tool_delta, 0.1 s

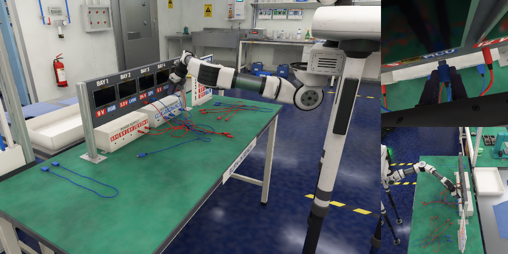R -112 417 1464, -43 86 27, 52 -1 86, 19. Base. Camera 587, 0 39 92, 100 1 0

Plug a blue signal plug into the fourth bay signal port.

R507500503500500500491 B500500500
